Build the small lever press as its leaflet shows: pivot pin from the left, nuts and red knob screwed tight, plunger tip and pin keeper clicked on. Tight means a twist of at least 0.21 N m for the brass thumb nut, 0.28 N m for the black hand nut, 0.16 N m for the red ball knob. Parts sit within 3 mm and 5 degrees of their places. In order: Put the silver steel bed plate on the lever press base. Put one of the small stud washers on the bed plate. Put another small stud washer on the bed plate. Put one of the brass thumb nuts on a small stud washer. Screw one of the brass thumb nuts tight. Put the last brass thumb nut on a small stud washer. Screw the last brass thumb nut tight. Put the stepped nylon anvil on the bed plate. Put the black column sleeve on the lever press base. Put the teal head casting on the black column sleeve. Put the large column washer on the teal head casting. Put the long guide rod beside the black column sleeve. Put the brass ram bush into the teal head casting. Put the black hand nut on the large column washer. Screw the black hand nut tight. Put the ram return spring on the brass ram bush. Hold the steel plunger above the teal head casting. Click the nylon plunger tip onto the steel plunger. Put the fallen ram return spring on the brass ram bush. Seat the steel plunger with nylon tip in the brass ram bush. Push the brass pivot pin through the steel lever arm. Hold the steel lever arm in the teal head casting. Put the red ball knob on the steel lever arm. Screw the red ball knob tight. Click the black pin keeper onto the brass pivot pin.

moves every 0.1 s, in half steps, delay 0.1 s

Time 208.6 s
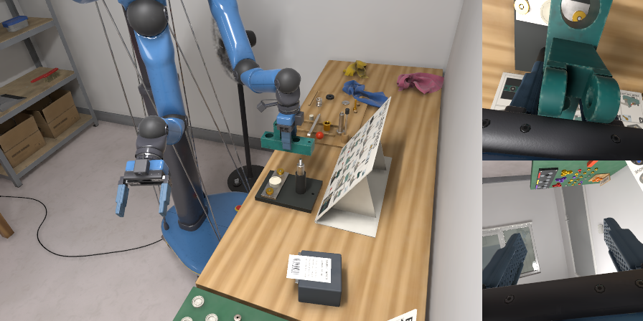C538 R426657398494542410600500494094e425671521 L523690502501600500541500591044e490653571

L508496466
L508496461500498500500
L508498466
L504508478
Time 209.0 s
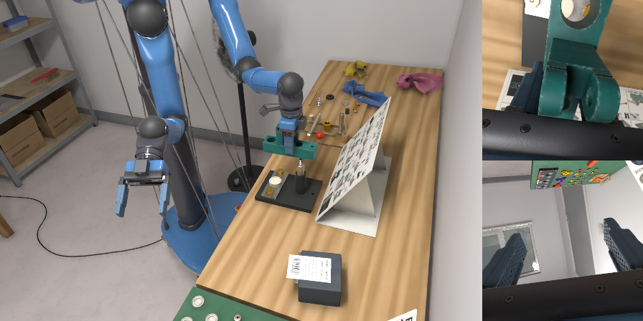C538 R426658398494542410600500494094e425671521 L525690495501600500540499592044e492650567

L501520489
L500530496
L500532500
L499522502
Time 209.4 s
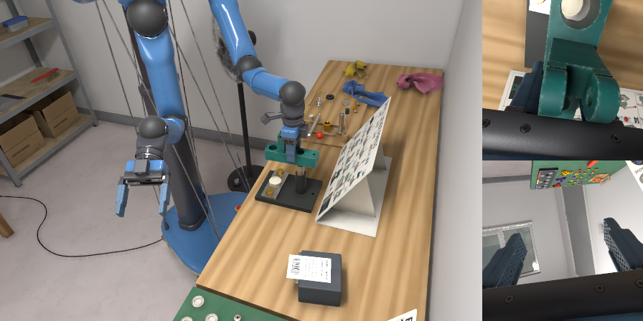C538 R426657398494542410600500494094e425671521 L525697492501600500540500592044e493648564

L499510502
hold
hold
hold
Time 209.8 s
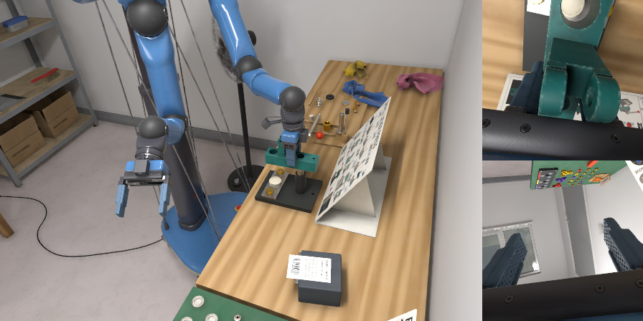C538 R426658398494542410600500494094e425671521 L525700492501600500540500592044e492648565

hold
L499506502
L497518501
L497528501500502500500
L497528501
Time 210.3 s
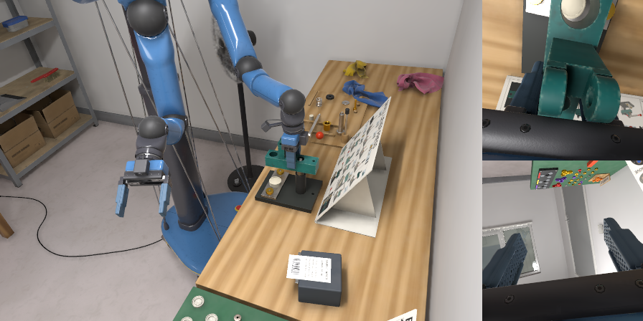C538 R426657398494542410600500494094e425671521 L525703492501600500540500592044e492648565

L497518501
L497504501
L497496501
hold
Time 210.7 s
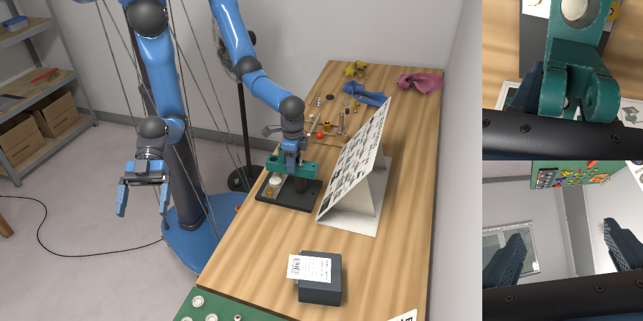C538 R426658398494542410600500494094e425671521 L525708492501600500541500591044e492649565

hold
L499500502500500500510
hold
hold
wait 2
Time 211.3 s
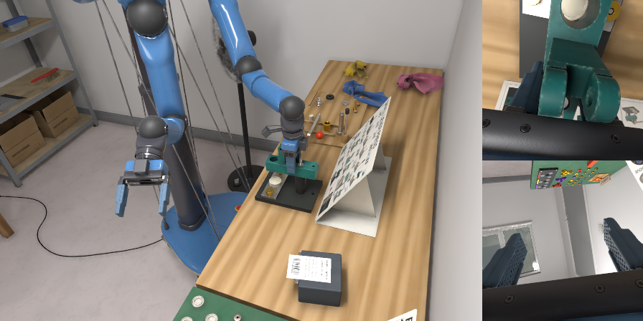C538 R426657398494542410600500494094e425671521 L525708492501600500541500591044e492648565

hold
L499492502
L500480500
L500460500
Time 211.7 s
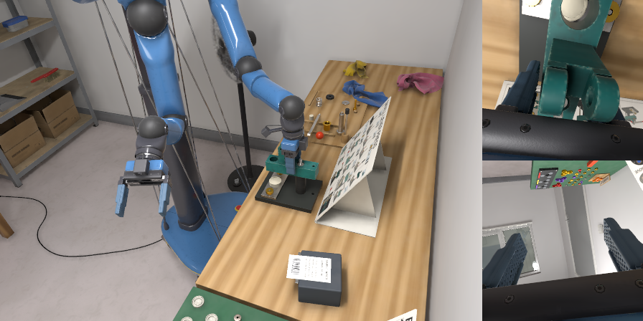C538 R426657398494542410600500494094e425671521 L525707492501600500541500591054e492649565

L501436503
L506424514498500499500
L516424530496500498500
L530442552496500498500
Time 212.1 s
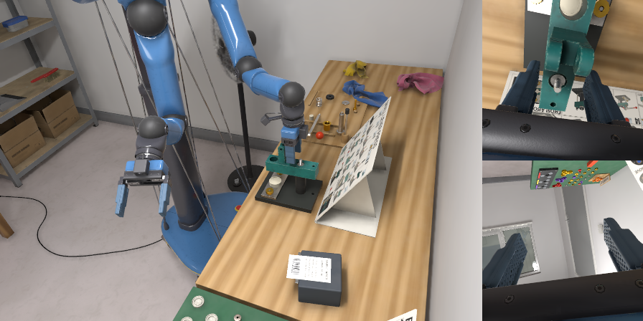C538 R426658398494542410600500494094e425671521 L526695493501600499541500591054e492649566

L541474576496500498500
L551504591496500498500
L558522601
L558530606501500498500
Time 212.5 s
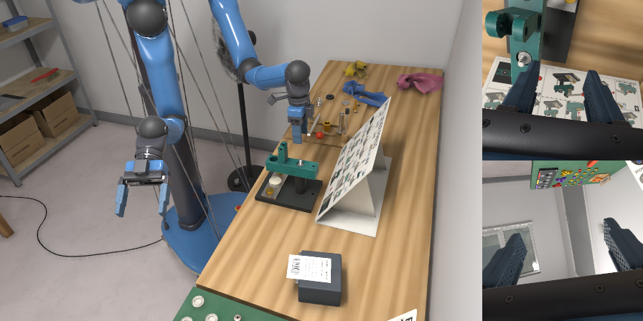C538 R426657398494542410600500494094e425671521 L534688508503600495541503591054e494655576

L556530605
L556530605503500499500
L556530605
L558530606504500502500
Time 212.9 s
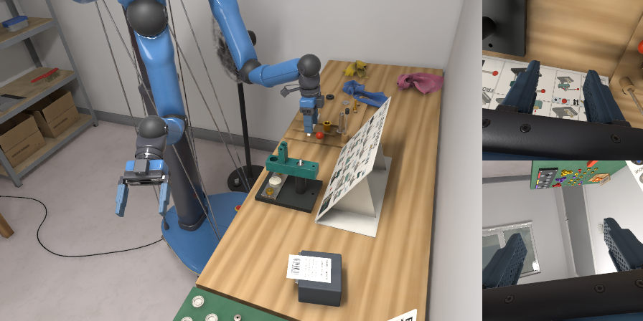C538 R426657398494542410600500494094e425671521 L546694532504600495541503591054e494662591

L558530606507500503500
L556530605507500503500
L554530604505500504500
L556528605
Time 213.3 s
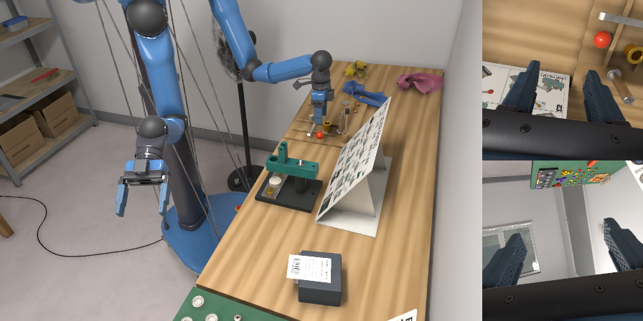C538 R426657398494542410600500494094e425671521 L559701555502600498541501591054e495665601

L557528603
L556528605
L558530606
L559528604
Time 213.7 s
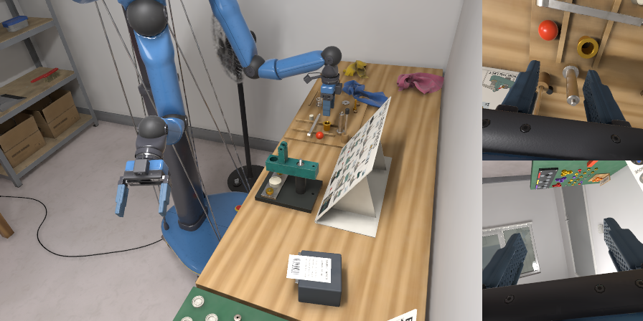C538 R426657398494542410600500494094e425671521 L571707579500600499541501591054e498665608

L557528603
L558528601
L559530604
L559528604
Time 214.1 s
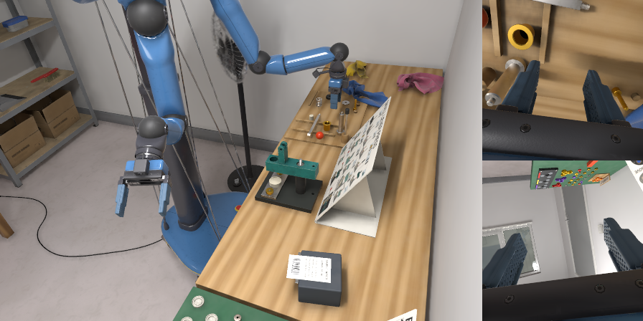C538 R426657398494542410600500494094e425671521 L583714602500600499541501591054e504663615

L559528604
L558526599503500499500
L556524596
L546520580
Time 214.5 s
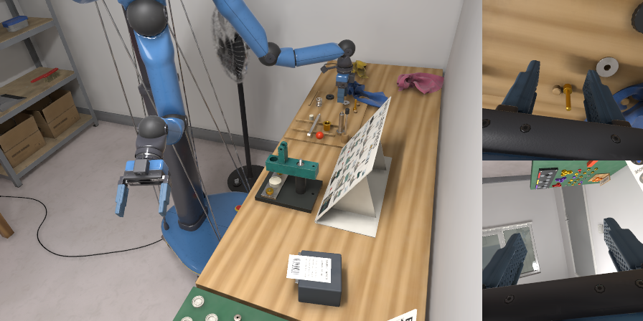C538 R426657398494542410600500494094e425671521 L595721625500600499541501591054e516657622

L531514555
L519506529
L508500511
hold
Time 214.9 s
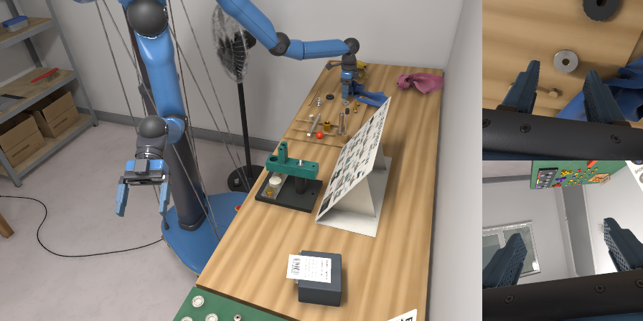C538 R426657398494542410600500494094e425671521 L603724639500600500541500591054e525651628

hold
hold
hold
L502514501499500502496
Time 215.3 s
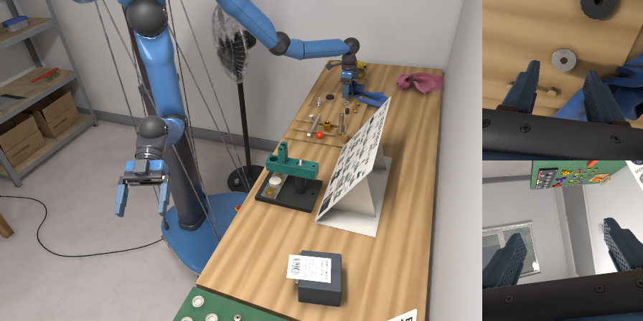C538 R426657398494542410600500494094e425671521 L603724639501600500541500591054e525651628

L501530503
L501540503
L500546500
L500536500
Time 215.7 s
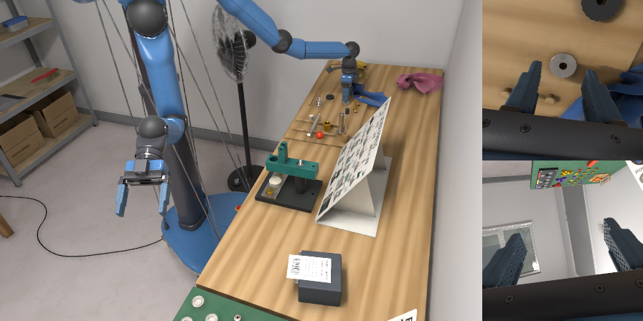C538 R426657398494542410600500494094e425671521 L603730639499600500541501591050e527648629

L500522500
L500508500
hold
hold
